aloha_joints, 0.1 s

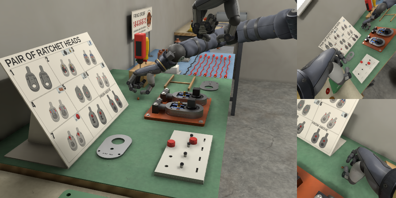R joints 61 59 -74 95 39 -39 70, 654 -294 20, 27 27 -92, 95 -20 22, 4, tips 17 33 106, 18 61 108, 6 44 74, -10 40 66, -21 39 60. L joints 85 44 -45 107 86 -96 19, 502 160 303, 0 0 -100, -76 65 0, 5, tips 18 -33 106, 18 -62 108, 7 -44 74, -10 -40 66, -22 -39 59. Torso joints 682. Base. Camera 681 778 422, -6 -93 -37, -100 6 0
[1.484, 0.769, -0.792, 1.868, 1.496, -1.673, 0.325, 0.05, 0.018, -0.033, 0.106, 0.018, -0.062, 0.108, 0.007, -0.044, 0.074, -0.010, -0.040, 0.066, -0.022, -0.039, 0.059, 1.065, 1.031, -1.283, 1.653, 0.681, -0.676, 1.221, 0.04, 0.017, 0.033, 0.106, 0.018, 0.061, 0.108, 0.006, 0.044, 0.074, -0.010, 0.040, 0.066, -0.021, 0.039, 0.060, 0.682, 0.000, 0.000, 0.000]

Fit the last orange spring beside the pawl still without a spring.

[1.485, 0.769, -0.791, 1.868, 1.497, -1.674, 0.325, 0.05, 0.018, -0.032, 0.107, 0.018, -0.062, 0.108, 0.007, -0.044, 0.074, -0.010, -0.040, 0.066, -0.022, -0.039, 0.059, 1.094, 1.039, -1.323, 1.623, 0.767, -0.601, 1.119, 0.04, 0.017, 0.034, 0.106, 0.018, 0.061, 0.108, 0.006, 0.044, 0.074, -0.010, 0.040, 0.066, -0.021, 0.039, 0.060, 0.682, 0.000, 0.000, 0.000]
